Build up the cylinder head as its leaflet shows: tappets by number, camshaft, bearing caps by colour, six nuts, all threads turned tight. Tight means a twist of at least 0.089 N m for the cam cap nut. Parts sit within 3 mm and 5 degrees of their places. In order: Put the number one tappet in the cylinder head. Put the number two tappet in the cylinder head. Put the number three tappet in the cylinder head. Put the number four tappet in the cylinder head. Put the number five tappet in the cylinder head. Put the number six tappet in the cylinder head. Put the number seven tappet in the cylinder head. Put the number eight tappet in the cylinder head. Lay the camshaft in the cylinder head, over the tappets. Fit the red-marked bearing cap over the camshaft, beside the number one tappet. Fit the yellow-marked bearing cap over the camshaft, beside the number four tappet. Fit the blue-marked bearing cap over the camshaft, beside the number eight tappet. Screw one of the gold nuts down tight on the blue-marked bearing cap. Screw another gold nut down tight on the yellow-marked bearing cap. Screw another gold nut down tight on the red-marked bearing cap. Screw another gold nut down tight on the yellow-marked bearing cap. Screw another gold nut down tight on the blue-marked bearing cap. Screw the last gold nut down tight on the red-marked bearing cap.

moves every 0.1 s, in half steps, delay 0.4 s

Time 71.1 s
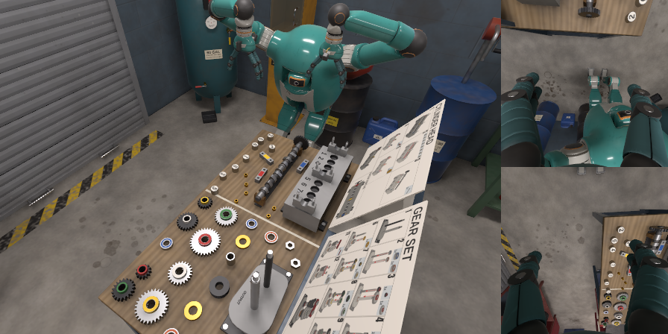C545 R494633527500600499585500448126t500425646i512574647m488574647e465593593 L575634511499600500414499552126t500575645i512426647m488426647e647597509

hold
R500498500 L500502500
R500492500e499500497 Le502494501
R502484501e497496496 Le504488502
R502478501e498488499 L498502499e505482503
R502472501e500480500 Le505478503
R500468500499500502500e502474501 Le507472503
R500464500e503470504 L500502500e508466506
R499460502e506464505 Le507462508
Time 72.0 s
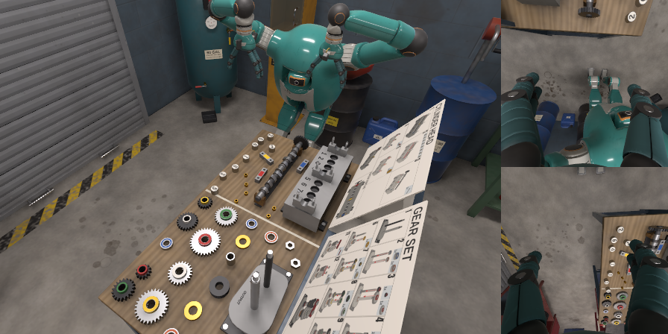C545 R494631527500600499585500448126t500425646i512574647m488574647e465592593 L575634511499600500414499552126t500575645i512426647m488426647e647596509

R502458501e508460506 Le507460510
R502458501498500499500e510460507 Le506456511
R500458500e512460508 Le504456511
R500460500e515460507 Le503456512
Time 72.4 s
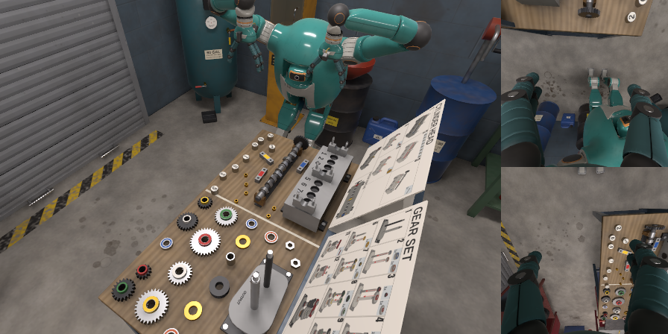C545 R494623527499600498585500448126t500425646i512574647m488574647e466586593 L575634511499600500415499552126t500575645i512426647m488426647e649590510

R500464500e518460508 Le500456513
R500472500e517468506 L500502500e499462513
R498476499e517474506 L498498499e500466515
R499486497e515482500 Le499474513
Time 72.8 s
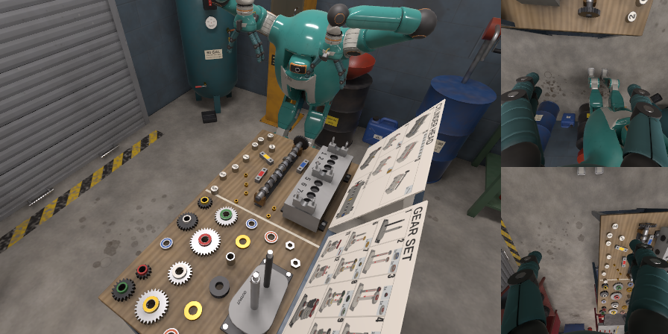C545 R494613528499600498585499448126t500425646i512574647m488574647e468578594 L575634511500600500415500552126t500575645i512426647m488426647e650580513

R499490497502500501500e513490500 L500496500e500480509
R499492497 Le503486508
R499500497501500498500
R498506499
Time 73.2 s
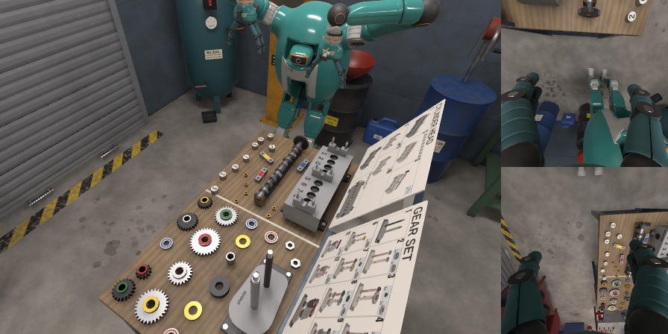C545 R494606528499600498585499448126t500425646i512574647m488574647e472570596 L575634511499600500415499552126t500575645i512426647m488426647e650571516

hold
hold
hold
hold
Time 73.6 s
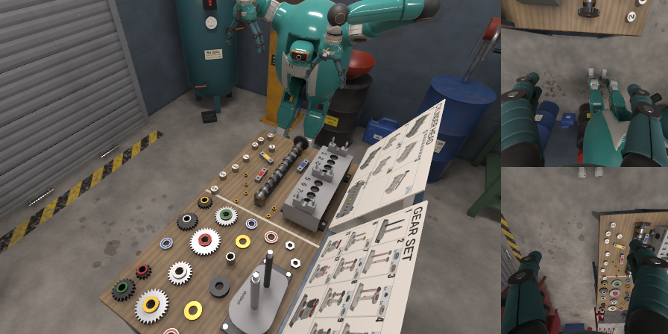C545 R494606527500600499585500447126t500425646i512574647m488574647e474569595 L575635511500600500415499552126t500575645i512426647m488426647e649569517

B501499501
B501498502
B502496503
B504494505
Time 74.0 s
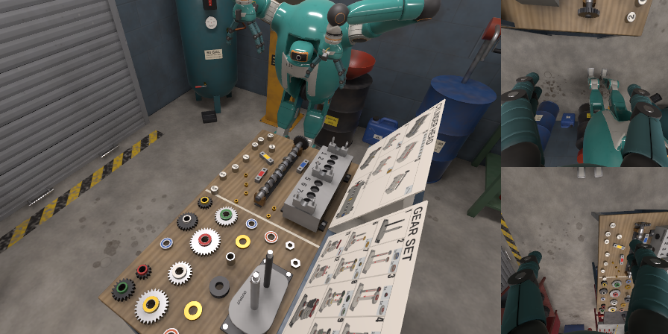C545 R494606527500600499585499447126t500425646i512574647m488574647e474569596 L575634511499600500415499552126t500575645i512426647m488426647e650569517

B505493507
L498500499 B506491508
B507489509
B508488510
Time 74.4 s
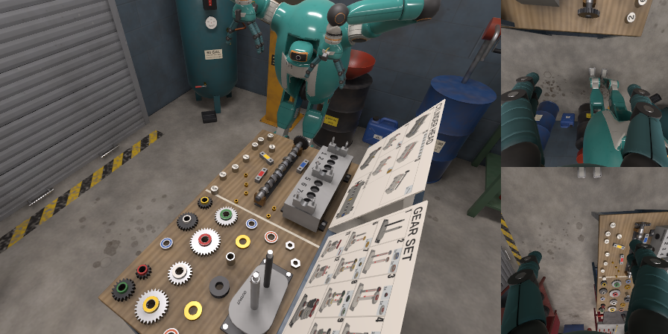C545 R493606527500600499585499448126t500425646i512574647m488574647e473569595 L575634511499600500414499552126t500575645i512426647m488426647e649569517

B509487512
B510485514
B511483515
R498500499 B512482516
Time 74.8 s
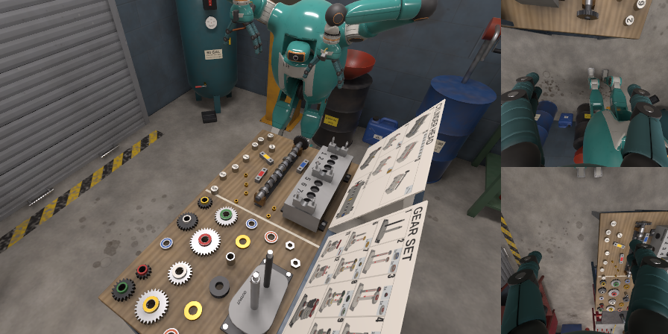C545 R491605524500600499587499450126t500425646i512574647m488574647e469569592 L573634511499600500413499549126t500575645i512426647m488426647e647569519

B513481517
B514479518
B514478520
B515477521
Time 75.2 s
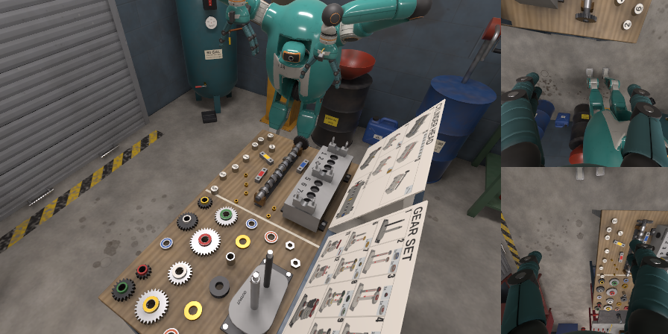C545 R487605520500600499589500454126t500425646i512574647m488574647e462569587 L570634510499600500411499546126t500575645i512426647m488426647e643569521

B517475522
B518474523
B519473525
B519471526
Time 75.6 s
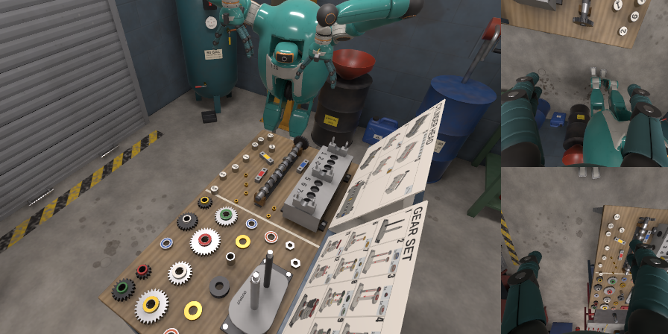C545 R482605515500600499591499459126t500425646i512574647m488574647e454569580 L565634509499600500409499541126t500575645i512426647m488426647e638569525

B520470526
B521469527
B521469529
B522468530
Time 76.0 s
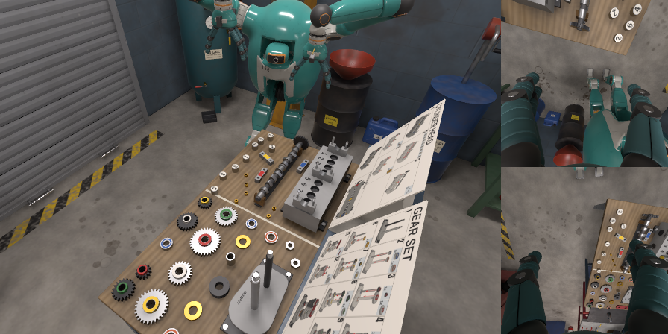C545 R476605507500600499594499465126t500425646i512574647m488574647e443569571 L559634508499600500406499534126t500575645i512426647m488426647e631569528

B523467530
B523466530
B524465531
B525464532
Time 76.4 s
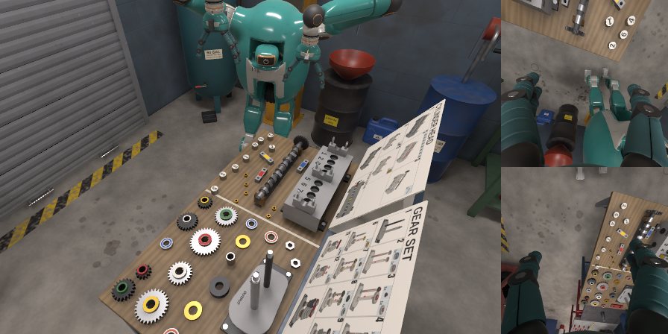C545 R470605498500600499596499473126t500425646i512574647m488574647e432569558 L552634505499600500404499526126t500575645i512426647m488426647e623569532

B525463533
B525463534
B526463534
B526462534
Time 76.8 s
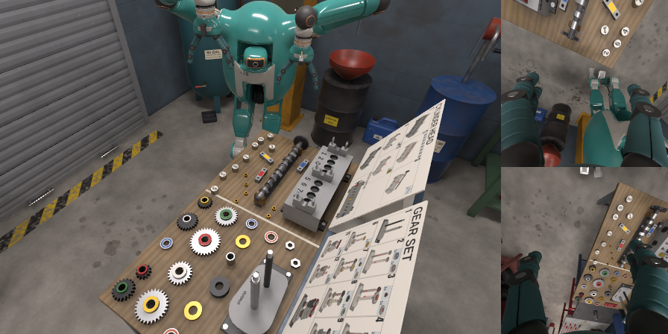C545 R464605487500600499598499482126t500425646i512574647m488574647e420569543 L545634502499600500401499517126t500575645i512426647m488426647e613569535

B526461535
B527461535
B527461535
B527461535
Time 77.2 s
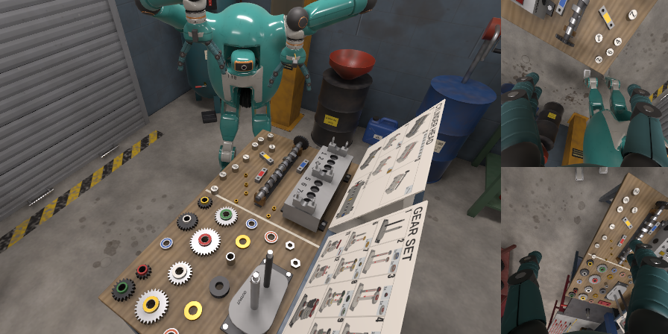C545 R459605474500600499600499493126t500425646i512574647m488574647e409569526 L538634498499600500400499507126t500575645i512426647m488426647e602569537

B527460536
B527460536
B528460536
B528460536
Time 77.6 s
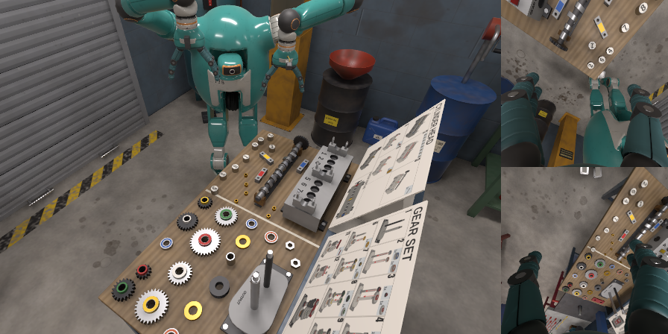C545 R454605461501600499600499503126t500425646i512574647m488574647e400569507 L531634492499600500400499496126t500575645i512426647m488426647e590569539

B527461536
B527461536
B527461536
B527460535
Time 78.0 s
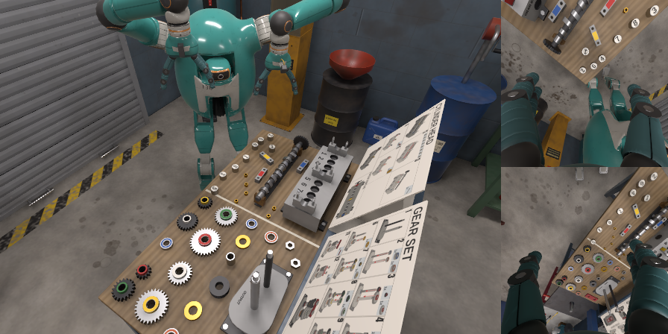C545 R451605446501600499599499514126t500425646i512574647m488574647e392569486 L524634486499600499401499485126t500575645i512426647m488426647e578569539

B527461535
B527462534
B526462534
B525463534
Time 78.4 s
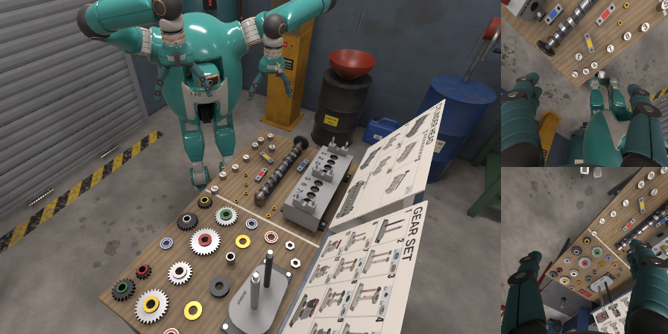C545 R451605432501600499597499525126t500425646i512574647m488574647e387569464 L518634479499600499403499474126t500575645i512426647m488426647e566569537

B525463533
B525464532
B525464532
B524465531
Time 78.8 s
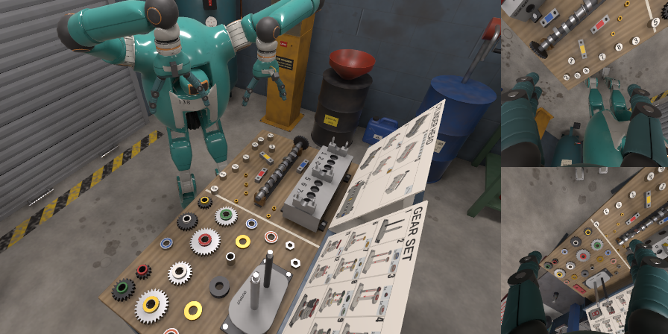C545 R451605417501600499594499535126t500425646i512574647m488574647e384569443 L513634472499600499407499464126t500575645i512426647m488426647e554569535

B523466531
B522467530
B522468529
B521469528
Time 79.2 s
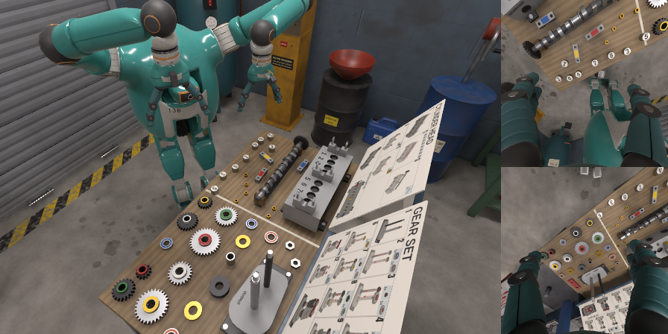C545 R453605404501600499590499545126t500425646i512574647m488574647e384569423 L509634464500600499411499455126t500575645i512426647m488426647e544569531

B520470527
B520471526
B519472525
B518473524
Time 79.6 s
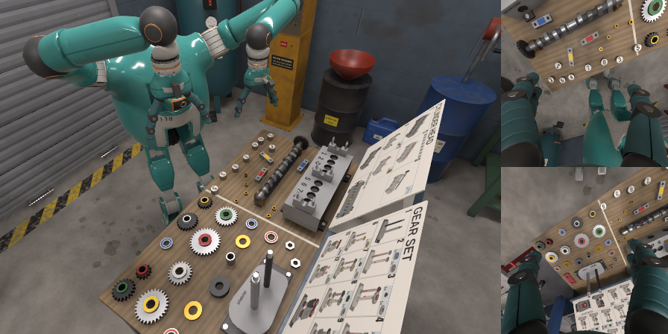C545 R456605392501600499585499553126t500425646i512574647m488574647e385569404 L506634457500600499415499447126t500575645i512426647m488426647e534569527

B517474523
B516476522
B515477521
B515478519
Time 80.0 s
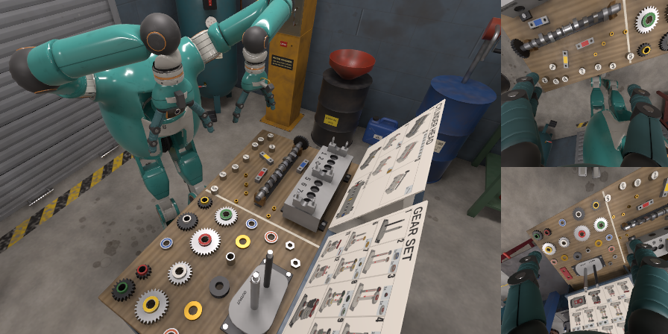C545 R459605381501600500580499559126t500425646i512574647m488574647e388569388 L504634451500600499420499440126t500575645i512426647m488426647e526569523

B514479518
B513481517
B512483516
B510484514
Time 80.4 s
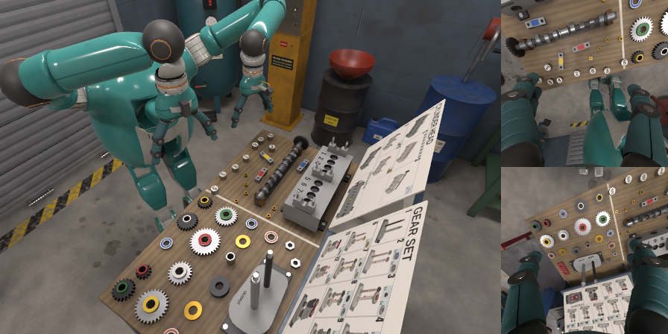C545 R462605373501600500576499565126t500425646i512574647m488574647e391569375 L503634446500600499424499435126t500575645i512426647m488426647e520569519

B509486513
B509487512
B508488510
B506490508
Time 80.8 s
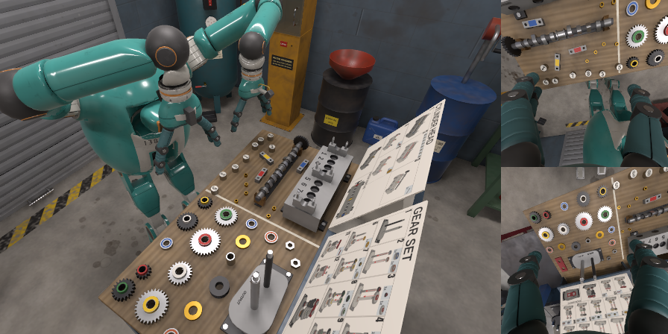C545 R466605366501600500573499569126t500425646i512574647m488574647e394569365 L502634441500600499428499431126t500575645i512426647m488426647e516569515

B505492507
B504494506
B503495505
B502496503
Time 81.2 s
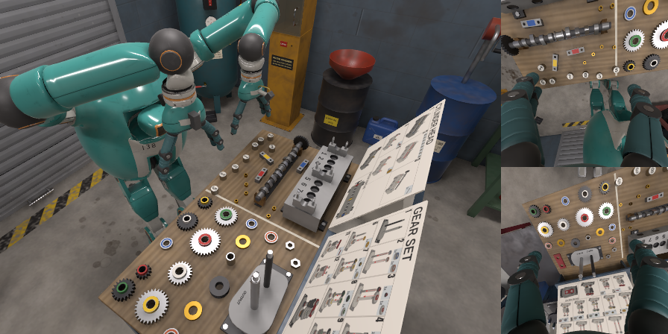C545 R468605362501600500570499571126t500425646i512574647m488574647e397569358 L502634438500600499430499428126t500575645i512426647m488426647e512569512

hold
hold
hold
hold
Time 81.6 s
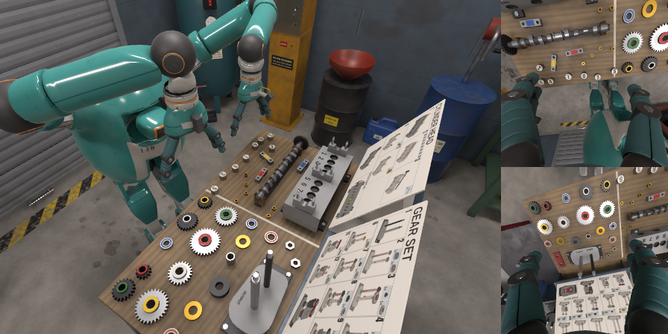C545 R469605360501600500569499573126t500425646i512574647m488574647e398569355 L501634437500600499432499427126t500575645i512426647m488426647e511569511

hold
hold
R489500495 L508514515500480500500t500492500i500509500m500509500
R476500489e475488493 L518532533500456500500t500488500i500512500m500512500
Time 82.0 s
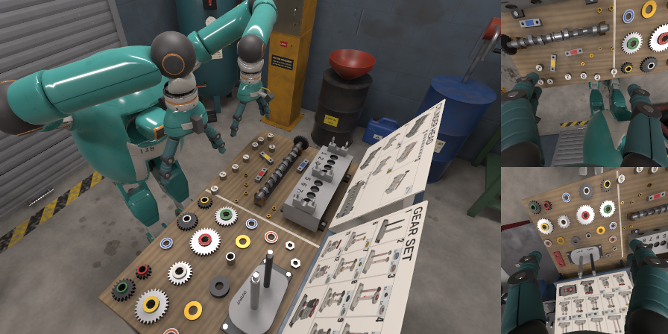C545 R469605360501600500569499573126t500425646i512574647m488574647e398569354 L501634437500600499432499427126t500575645i512426647m488426647e511569511

R456500480e451482486 L528548548500434500500t500489500i500511500m500511500
R438498471 L535556558500420500500t500491500i500511500m500511500
R427500464 L537564563500412500500t500493500i500511500m500511500
R422500459 L538566564500408500500t500494500i500511500m500511500
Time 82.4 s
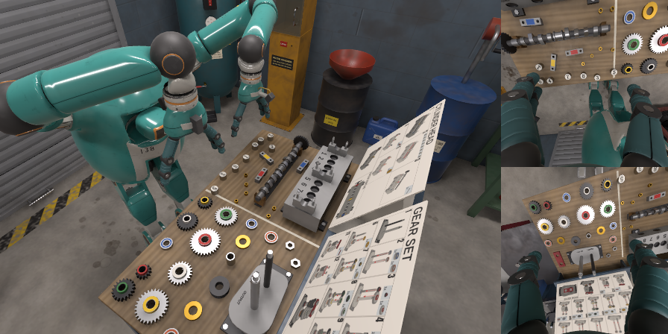C545 R468605359501600500569499573126t500425646i512574647m488574647e397569354 L502635438500600499436499423126t500573646i512429647m488429647e511569512

R419498460 L539566567500406500500t500494500i500511500m500511500
R419498460 L539566567500406500500t500494500i500511500m500511500e486526553
R421500461 L538566566503406499500t500493500i500511500m500511500
R419500460 L538566566503406499500t500492500i500511500m500511500
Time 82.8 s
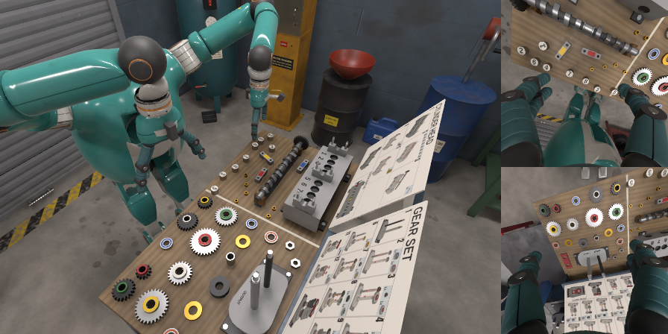C545 R456606354501600500569499573126t500425646i512574647m488574647e384567349 L509647450500600499488499401098t500559646i512444647m488444647e511575524

R419500460 L538568564500408500500t500491500i500510500m500510500
R421500461 L537572562500412500500t500491500i500505500m500505500
R430500465 L529576551501430498500t500491500i500504500m500504500
R441500470 L522578534501452498500t500490500
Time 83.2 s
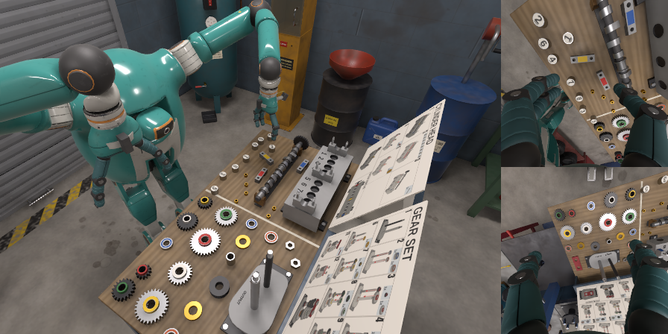C545 R438605345502600500569499573126t500425646i512574647m488574647e367569344 L517662465500600500556500417078t500552646i512457647m488457647e508582536

R459500479 L512566517500474500500t500498499i500505499m500505499
R477500487 L504546506500490500500t500490498i500510498m500510498
L502524501t500497499i500502499m500502499
R498500499 Lt500498500i500497500m500497500
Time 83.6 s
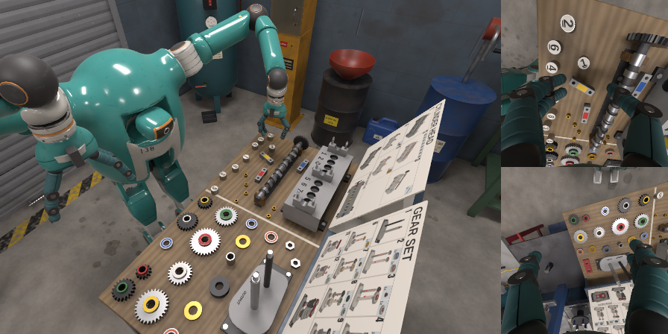C545 R421606336502600500569499573126t500425646i512574647m488574647e351572343 L525678478500600500594500467058t500541646i512466647m488466647e506587543

Li500495501m500495501
hold
R500500500
hold
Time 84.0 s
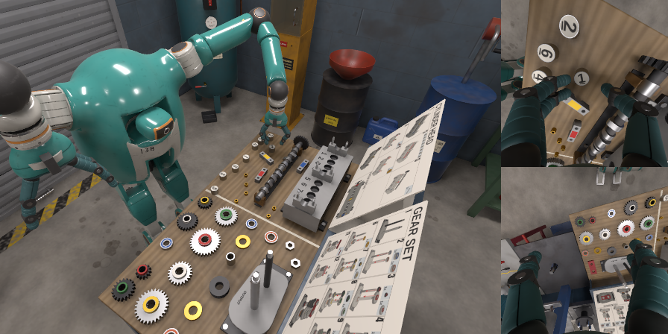C545 R415606333501600500569499573126t500425646i512574647m488574647e346574343 L526689481500600500598500478043t500532645i512473646m488473646e508589540

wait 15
L498510504t500495500i500505500m500505500
L497518507
L497526507i500505500m500505500
L497528505t500495500i500505500m500505500
L499524502i500505500m500505500
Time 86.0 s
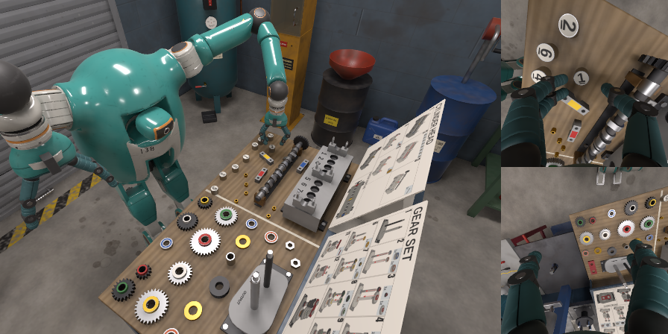C545 R415606333501600500569500573126t500425646i512574647m488574647e346574343 L526689481500600500598500478048t500534645i512468647m488468647e508589540

L500516500t500496500i500505500m500505500
L500508500t500496500i500505500m500505500
Lt500496500i500505500m500505500
Lt500496500i500505500m500505500
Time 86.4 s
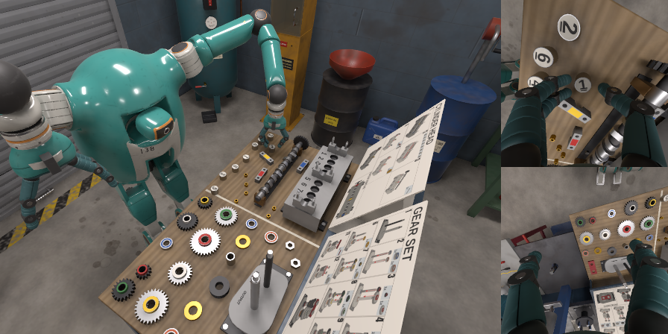C545 R415606333501600500569500573126t500425646i512574647m488574647e346574343 L525694482500600500598500478037t500528645i512474647m488474647e509590539

Lt500496500i500505500m500505500
Lt500496500i500505500m500502500
Lt500501500i500505500m500500499
Lt500497499i500502499m500503499
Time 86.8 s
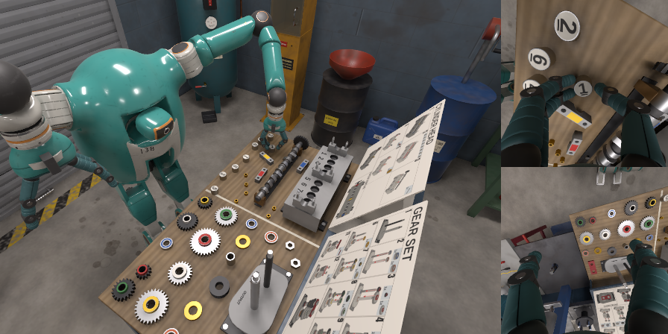C545 R415606333501600500569500573126t500425646i512574647m488574647e346574343 L525696482500600500598500478026t500523645i512480647m488480647e510591538

Lt500493498i500504498m500507498
Lt500491497i500504498
L500496500
L500476500i500505498
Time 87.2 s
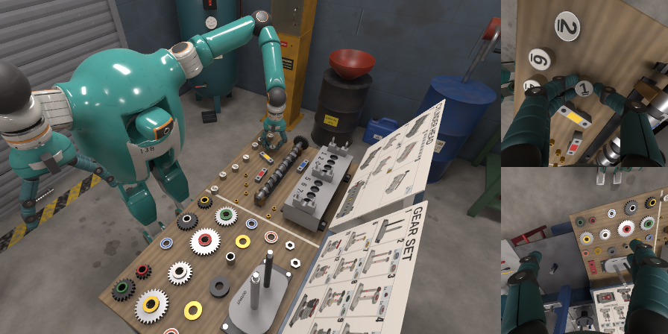C545 R415606333501600500569500573126t500425646i512574647m488574647e346574343 L525696482500600500598500478022t500521646i512484647m488481647e510591538

L504452497m500507498
L516428490500502500500t500492498i500506498
L533416480500504500500
L557424463500506500500t500491497m500508498
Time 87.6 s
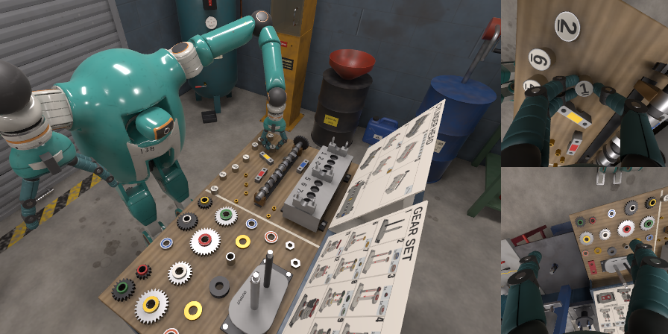C545 R415606333501600500569500573126t500425646i512574647m488574647e346574343 L525696482500600500598500478020t500520645i512484646m488482647e510591539

L579436449500506500500t500490497i500507498
L592450439500508500500t500490496m500509497e530484430
L598458437500508500500e533484416
L600462436500508500500t500490496
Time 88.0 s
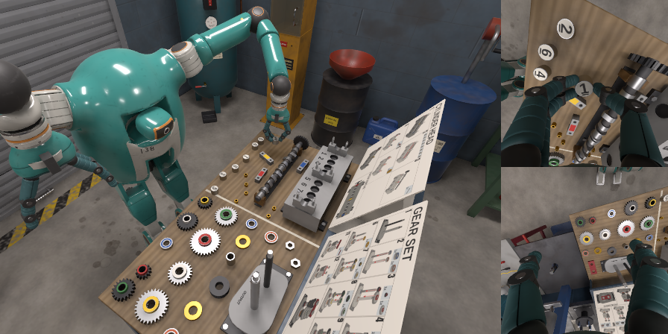C545 R415605333501600500569500573126t500425646i512574647m488574647e346573343 L529681480500600500597500477020t500520645i512484646m488482647e507588542

L600464436500510500500i500508497
L597466439500510500500
L592466444499508497500
L583484450499506497500
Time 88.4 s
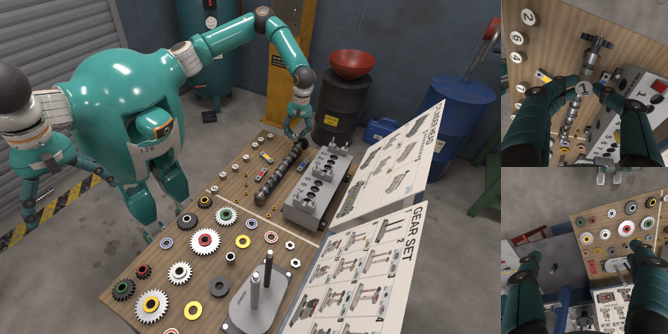C545 R415605333501600500569500573126t500425646i512574647m488574647e346573343 L549670468500600500596500472019t500520645i512484646m488482647e513585528

L571510456499504497500
L557530467499504497500
L533542482
L513540495
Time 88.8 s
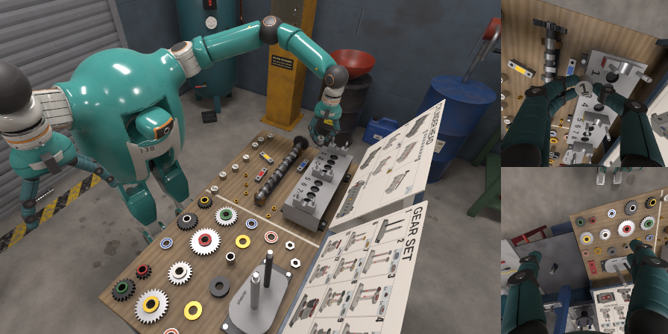C545 R415606333501600500569500573126t500425646i512574647m488574647e346573343 L570662455499600500594501465019t500520645i512484646m488483647e519588507

L504522500
hold
L500500500
hold
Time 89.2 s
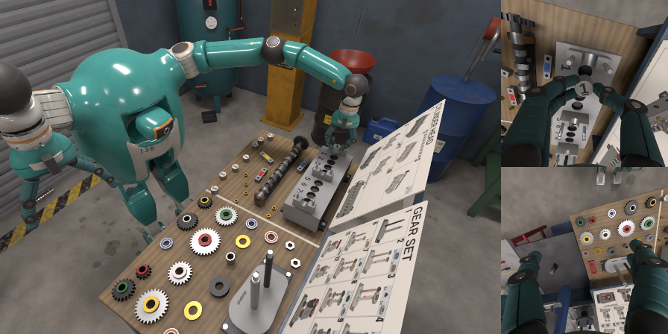C545 R415606333501600500569500573126t500425646i512574647m488574647e346573343 L582667448500600500592500462019t500520645i512484646m488483647e521598490

hold
hold
hold
L499512506500500504500
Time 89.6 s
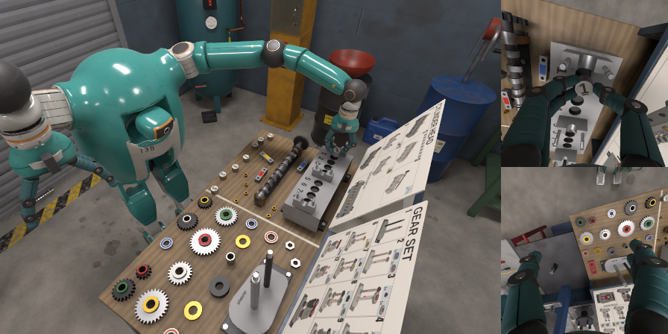C545 R415605333501600500569500573126t500425646i512574647m488574647e346573343 L582670448500600500592500462019t500520645i512484646m488483647e521599489

L501522512499500506500
L500526509
L501520503499500502500
L499520502
L500520500
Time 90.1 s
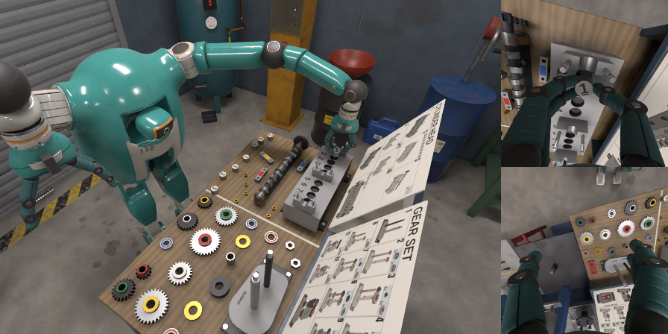C545 R415605333501600500569500573126t500425646i512574647m488574647e346573343 L582672449499600500592501462019t500520645i512484646m488483647e521600489

L500512500
L500504500
hold
hold
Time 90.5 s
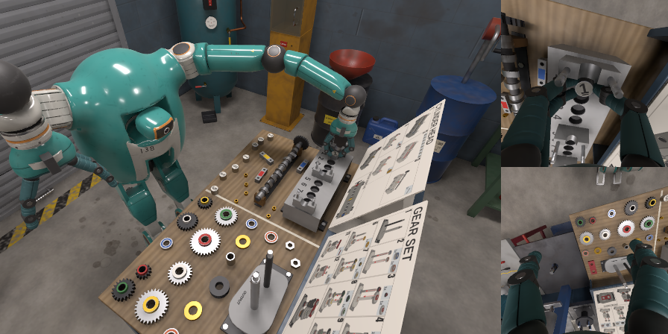C545 R415606333501600500569500573126t500425646i512574647m488574647e346573343 L582677449497600499592502462019t500520645i512485646m488483647e522604489

L500498500t500492498i500505498m500507498
L500496500t500497499i500502499m500502499
L500494500t500501500i500499500m500499500
L500492500t500502500i500498500m500498500
L500474500t500503500i500497500m500497500
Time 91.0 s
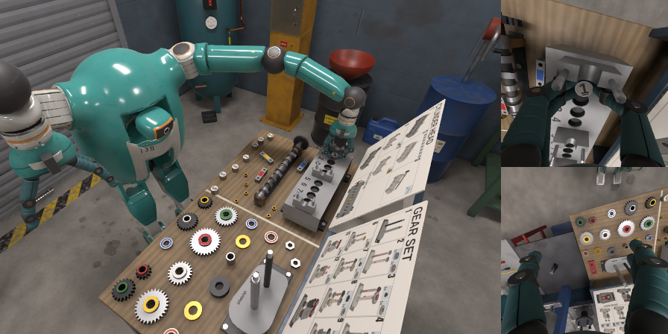C545 R415606333501600500569500573126t500425646i512574647m488574647e346573343 L582678449497600499592502462019t500520645i512485646m488483647e522604488

L498452504t500504500i500496500m500496500
L488426512500502500500t500512500i500486500m500488500
L476416522t500510500i500487500m500488500e492432549
L459434540501504498500i500490500
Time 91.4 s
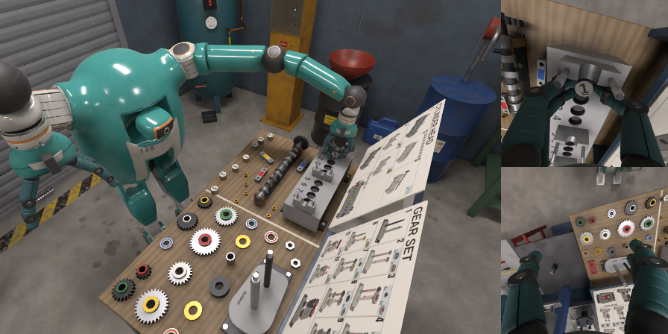C545 R415606333501600500569500573126t500425646i512574647m488574647e346573343 L582676449497600499592502462023t500522645i512483646m488481647e522604489

L442464559
L430494569500506500500
L421522576500508500500i500499500
L417540578502506501500
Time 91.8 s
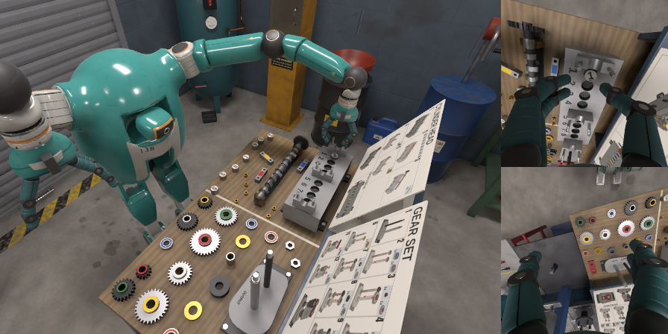C545 R415606333501600500569499573126t500425646i512574647m488574647e346573343 L579660453498600499592502461045t500532645i512471647m488470647e521594495

L416544580502506501500
L414546579500508500500
L414546579500508500500
L416546580502508501500
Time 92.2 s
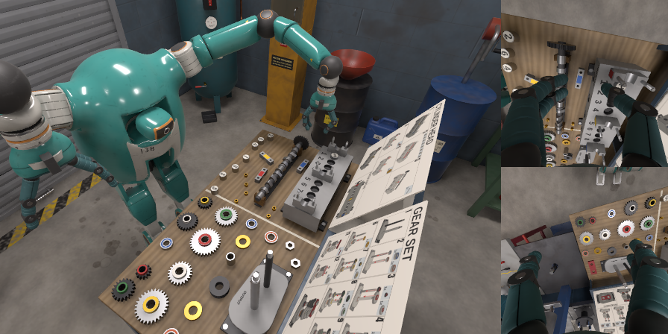C545 R415606333501600500569499573126t500425646i512574647m488574647e346574343 L563661468499600499590500457049t500534645i512468647m488467647e516585520

L419544579502506501500
L423548575500506500500
L429554566500506500500
L449554547
